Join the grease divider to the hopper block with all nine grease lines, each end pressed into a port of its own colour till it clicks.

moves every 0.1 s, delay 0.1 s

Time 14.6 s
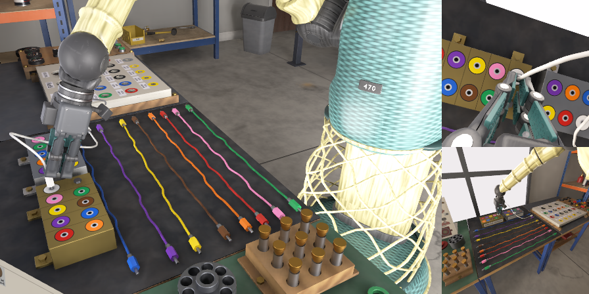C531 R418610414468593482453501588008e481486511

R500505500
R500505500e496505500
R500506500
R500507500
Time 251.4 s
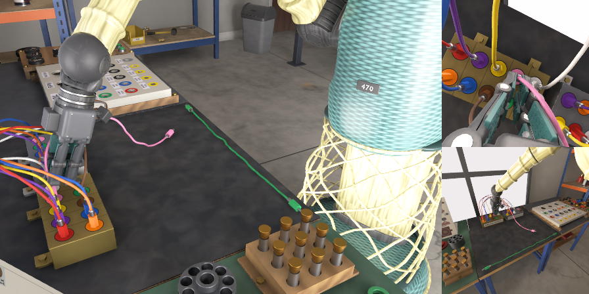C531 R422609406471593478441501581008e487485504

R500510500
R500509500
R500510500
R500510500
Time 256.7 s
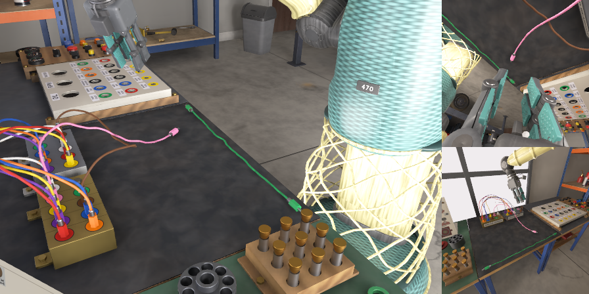C531 R452569466518588544408500538035e487473541

R518534528516492495500e495507483
R516538524515492495500e493509478
R515542521515493495500e491513472
R513545517515494496500e490517466
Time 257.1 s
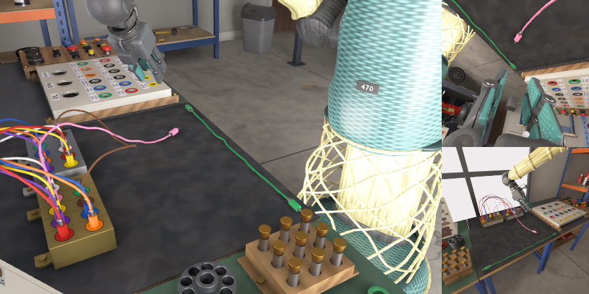C531 R459584478518574565404500527035e485477533

R511546513515494497500e490521461
R509546510515495497500e489526457
R508544508515496497500e489529455
R505539505514497497500e491531457
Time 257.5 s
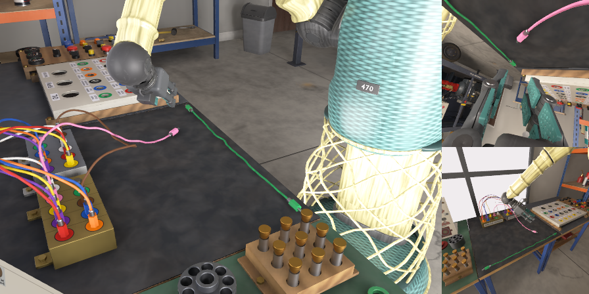C531 R463602483516559579402499520035e481484520

R503533501512499498500e492530462
R502527499510500498500e494527469
R500520499507500499500e496521477
R500514499505499499500e497515485
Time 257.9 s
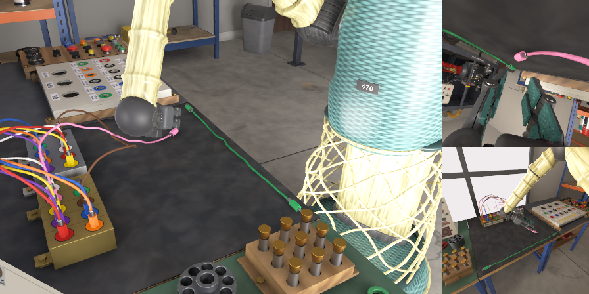C531 R465618484516541590402500518035e477499501

R500507499
R501502500501500500500
hold
hold
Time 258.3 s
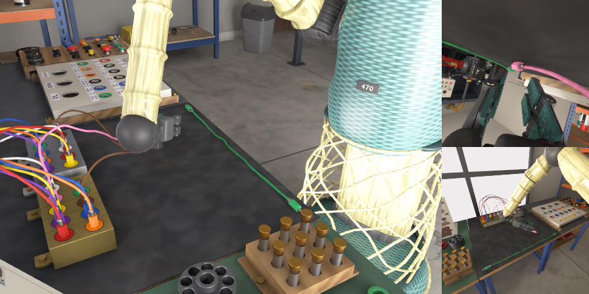C531 R464621484516538591401500517035e477501499

hold
hold
R499500501500506500484
R498500502500513500500
R497500503500516500500
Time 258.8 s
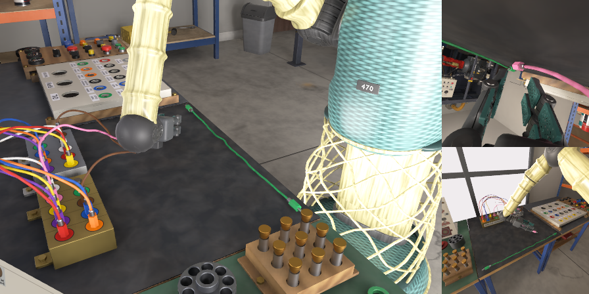C531 R464620484521538590403500523022e475502500

R498500504500516500500
R499499504500515500500
R499500504500515500500e490506516
R499503504500513500500e490507514
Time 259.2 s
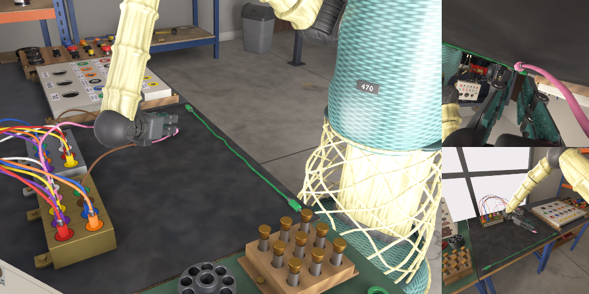C531 R463621485542538583411500545019e471505506

R499507503500510500500e492508509
R500509501e494508503
R501509500
R500508500500500500500
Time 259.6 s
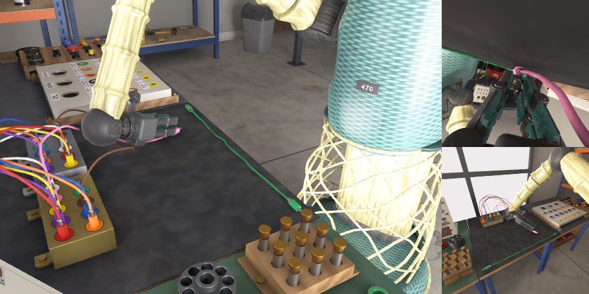C531 R463624486551538577417500555019e469508508

R500506500
hold
hold
R501501500500500500490
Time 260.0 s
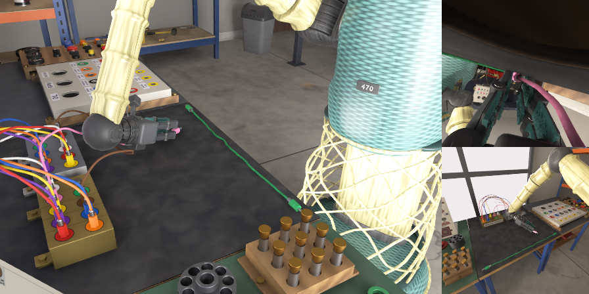C531 R463625486551537577417500555019e468509507

R501501500500500500490
R500501501500500501483
hold
hold
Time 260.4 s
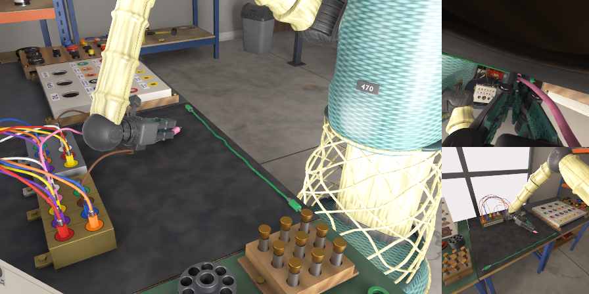C531 R463626486551537577417499555003e468509507

hold
R500496500498500501500
R500488500497500502500
R498478499494499504500
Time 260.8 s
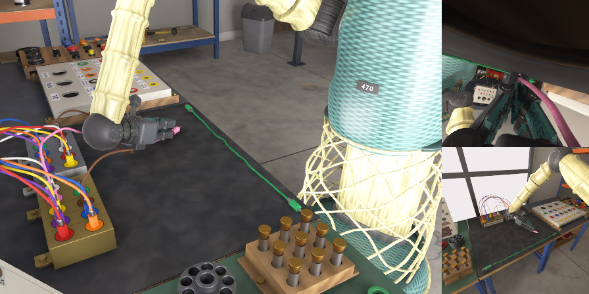C531 R463625486551538577417500555003e469508508

R495470498491499506500
R491464497489498507500e511466531
R487461496487497508500e513466535
R484461495486496508500e514468535
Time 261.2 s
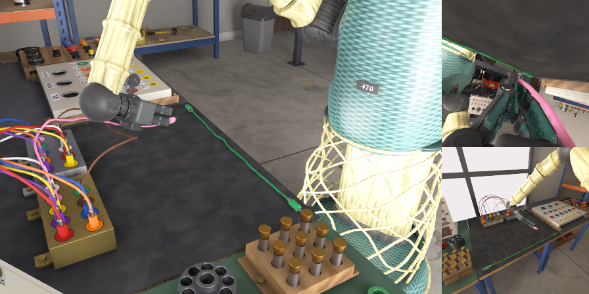C531 R460611486545554571415500553003e474492521

R481462493486495508500e514472533
R478463492486494508500e512476531
R475465491486494508500e511481530
R471466490486495508500e509486529
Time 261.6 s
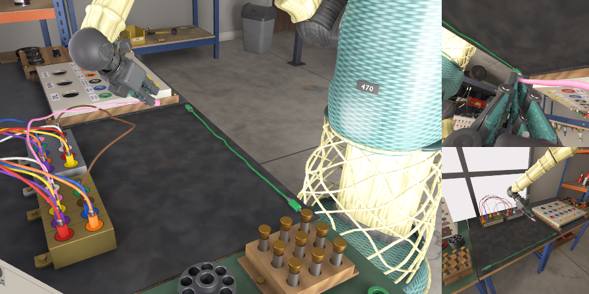C531 R451595483532573560412500547003e480482535

R469467490486495507500e506490527
R468469490486494507500e504492526
R466471490486494507500e502496525
R465475489485494507500
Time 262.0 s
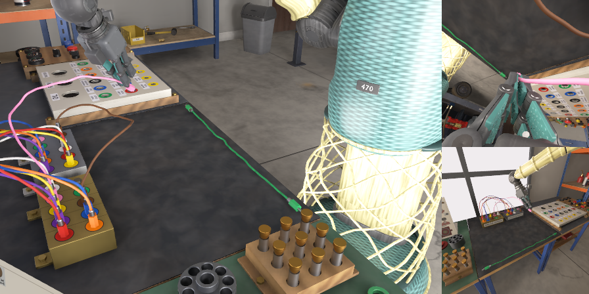C531 R437581478519587545408500540003e481479547

R465480490485495506500
R464486490484494506500
R463491490484494506500
R463495490484494506500e488515525
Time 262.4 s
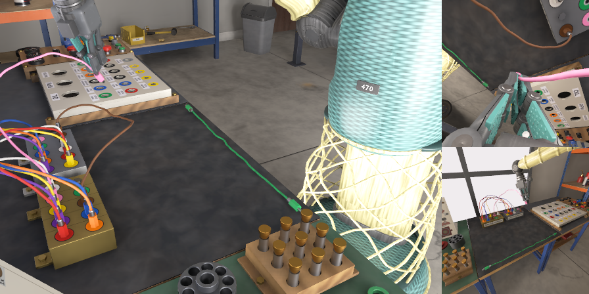C531 R423574474510595528406500533003e480480554

R463499490483494505500
R463501491483494505500
R465501493483494505500
R469501493482494504500
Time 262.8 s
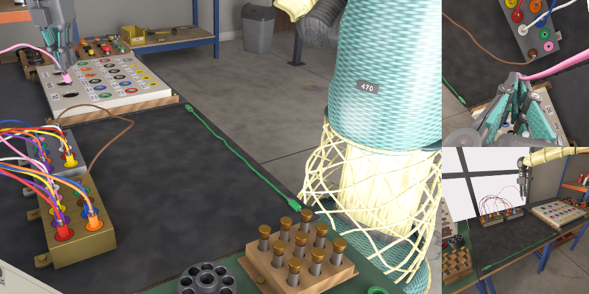C531 R405572470500600502403500523003e473489565

R472502495482494504500
R474505497483494503500
R476510497483493503500
R480521498485493502500e484536525
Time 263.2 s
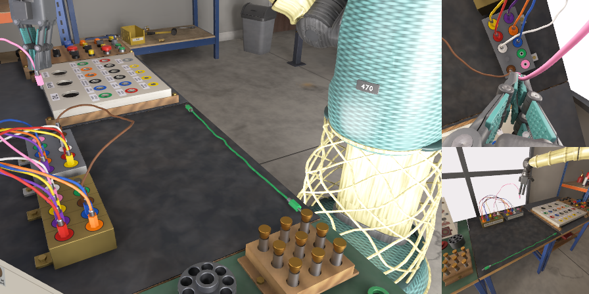C531 R393573468497597476401500514003e468501576

R485537499489493501500e484537518
R491547499494494501500e486531509
R498548498497496500500
R502540499
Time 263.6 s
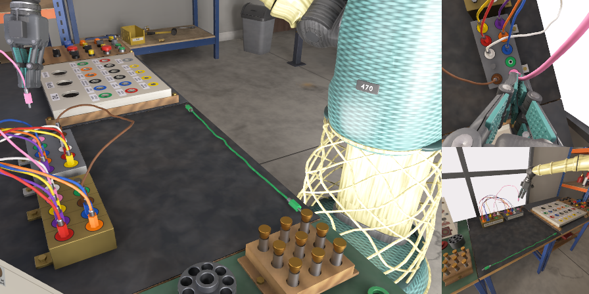C531 R386589467498593463400500504003e462513581

R502532500
R501524500
R501517500
R501509500
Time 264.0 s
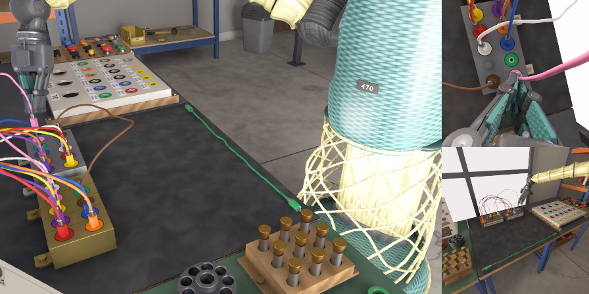C531 R387602468499593463400500504003e460517580

R501502499
hold
hold
R501499500
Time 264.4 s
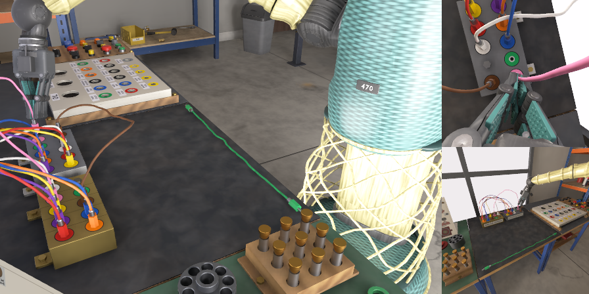C531 R387604467499593462400500504003e460517580

hold
hold
R502499500
hold
hold
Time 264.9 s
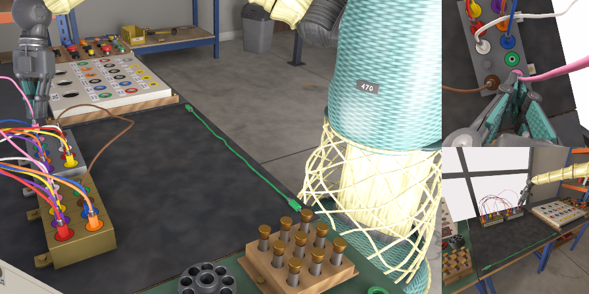C531 R387604468499593462400500504003e460517580

hold
R499499500501500500500
R498500500502500500500
R499501500
R501502500
